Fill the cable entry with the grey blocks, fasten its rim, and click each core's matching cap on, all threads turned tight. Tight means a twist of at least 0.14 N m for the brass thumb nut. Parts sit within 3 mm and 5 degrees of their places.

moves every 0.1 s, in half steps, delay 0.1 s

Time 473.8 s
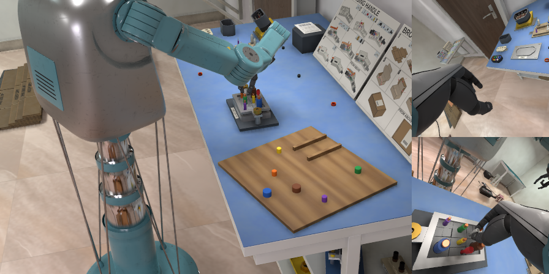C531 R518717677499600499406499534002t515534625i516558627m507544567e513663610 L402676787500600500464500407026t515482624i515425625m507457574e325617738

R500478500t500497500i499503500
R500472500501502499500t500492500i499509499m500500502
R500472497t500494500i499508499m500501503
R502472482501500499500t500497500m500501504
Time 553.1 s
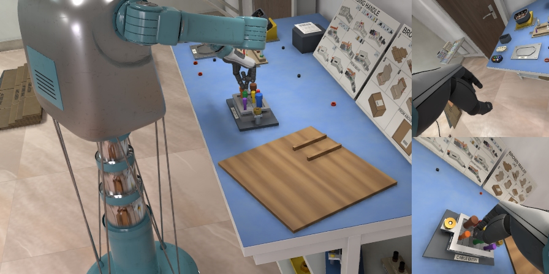C531 R518714677500600500599500483000t513539624i518549625m506543569e520644617 L402675787500600500464500407026t515482624i515425625m507457574e325617738

R499518496t502506498i501497498
R497524494t502508498i501496498m500500499
R497526494m500500497
R496528496t502510498i500496498
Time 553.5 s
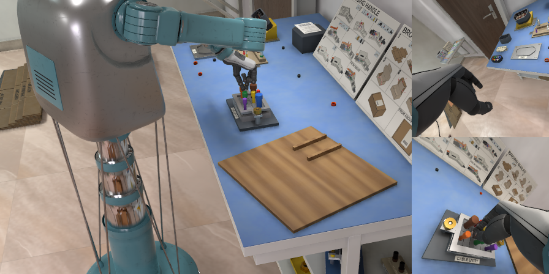C531 R518715677501600501599499483000t514538624i519547624m506543570e520645617 L402675787500600500464500407026t515482624i515425625m507457574e325617738

R496530498
R496532501m500501498
R497534497
R500534492t503510497
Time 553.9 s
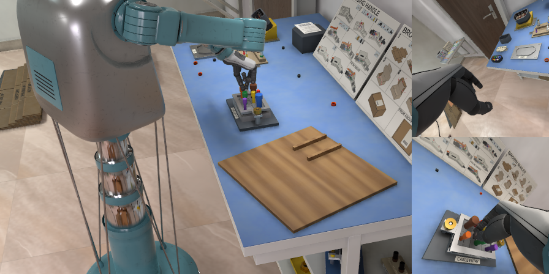C531 R518715677502600501599499483000t513537625i518547624m506544567e520645617 L402675787500600500464500407026t515482624i515425625m507457574e325617738

R498534489t503512497i500495498
R494534487
R491534490
R489534494
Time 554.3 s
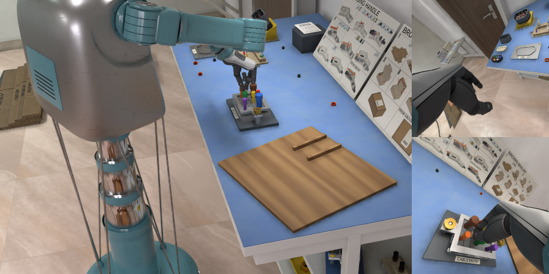C531 R518715677502600502599499483000t513537625i517547624m506544566e520645617 L402676787500600500464500407026t515482624i515425625m507457574e325617738

R492534497
R496534498
R497534497
R496534493
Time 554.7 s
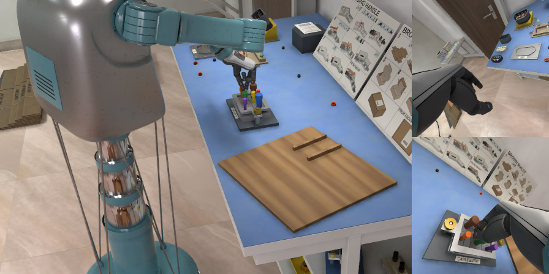C531 R518715677502600501599499483000t512538625i517548624m506544566e520645617 L402675787500600500464500407026t515482624i515425625m507457574e325617738

hold
hold
R497502497e501494501
R497476497e507480499
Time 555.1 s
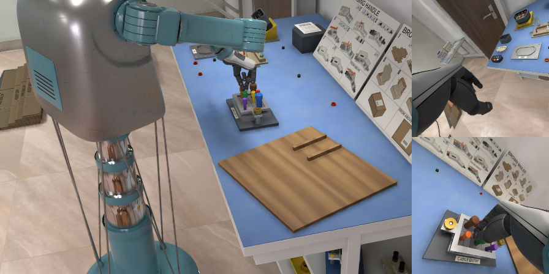C531 R518714677501600501599499483000t513538625i517548625m506544566e520645617 L402675787500600500464500407026t515482624i515425625m507457574e325617738

R490472477e512482484
R477480451t502504499i499503501m500499503
R473492443m500499505
R477500451m500499506
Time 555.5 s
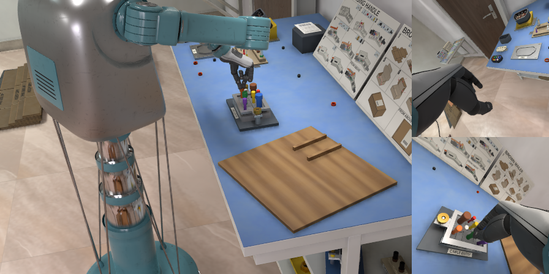C531 R515710670500600500599500483000t513539625i517550625m506544568e522643614 L402675787500600500464500407026t515482624i515425625m507457574e325617738

R480502456t503508498i501495498m500500503
R478500458t502509498m500500499
R479500459t502507498m500500497
R483502464t502504499i500501500m500500499e504498483
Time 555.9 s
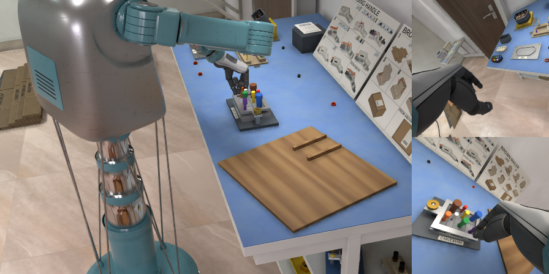C531 R511710662500600500599500483000t513540625i517549625m506543572e523644607 L402675787500600500464500407026t515482624i515425625m507457574e325617738

R490502477t502503499i500502501m500500502
Rm500500503
Ri500502500m500500503
Rt502506498i501497499m500500501
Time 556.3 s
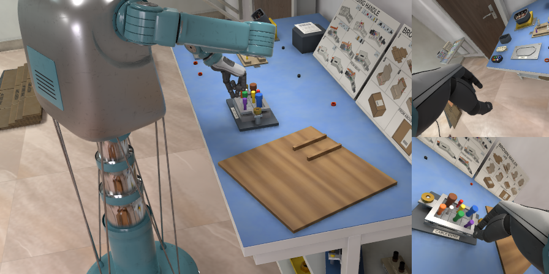C531 R508710657500600500599500483000t514540625i517551626m506543572e524644604 L402675787500600500464500407026t515482624i515425625m507457574e325617738

Rm500500498
Rt501503499i500501500m500500499
hold
Rm500500502
Rt501503499
hold
hold
hold
hold
hold
hold
hold
hold
Rt501503499
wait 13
Ri500502500
hold
hold
hold
hold
hold
Rt501503499
hold
hold
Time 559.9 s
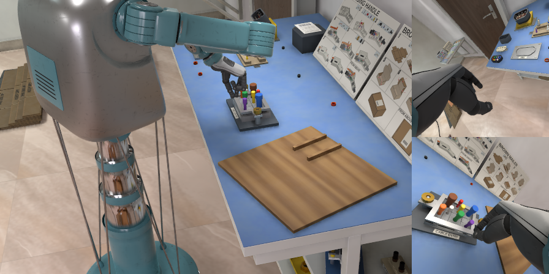C531 R508710657500600500599500483000t513539624i518550625m506543573e524644604 L402675787500600500464500407026t515482624i515425625m507457574e325617738

Ri500502500
Rm500500499
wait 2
R500478500i500503500
R502454496t501496500i500510502
R501436477t501482501i498523503m500500501e516444485
R504428456t501474500i498531501m500500502e523412474
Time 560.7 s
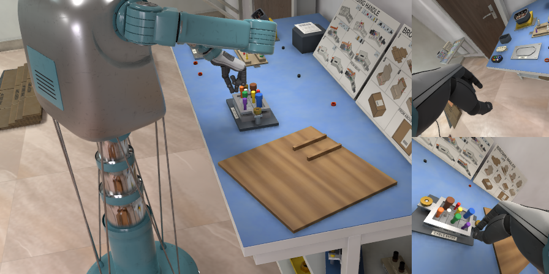C531 R509706656500600500599500483000t514538624i518550625m506543572e525642604 L402676787500600500464500407026t515482624i515425625m507457574e325617738

R506432438t500477499i498527499e519406458
R506444430t500487499e513430440
R505458439t500496499i499505498e506458441
R504472456
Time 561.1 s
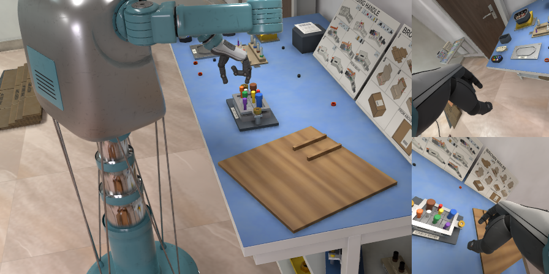C531 R510690643500600501599500483034t514513624i516581626m506543574e529625595 L402676787500600500464500407026t515482624i515425625m507457574e325617738

R501486477
hold
Ri500499500
R501500501t501501501
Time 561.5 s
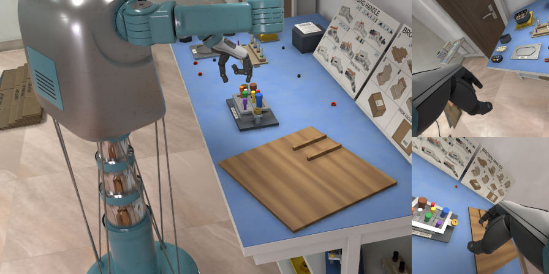C531 R510688639500600500599500483034t514513624i515581626m506543574e529622589 L402676787500600500464500407026t515482624i515425625m507457574e325617738

Ri500499500
hold
R500500500
hold
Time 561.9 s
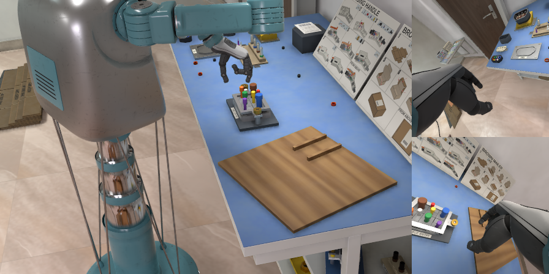C531 R510688639500600500599500483033t515514625i515580626m506543574e529622589 L402675787500600500464500407026t515482624i515425625m507457574e325617738

hold
hold
hold
hold
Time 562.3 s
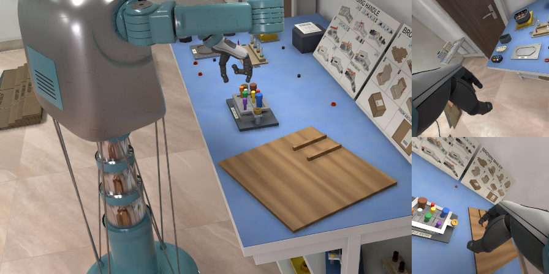C531 R510688639500600500599500483033t515514625i515580626m506543574e529622589 L402675787500600500464500407026t515482624i515425625m507457574e325617738

hold
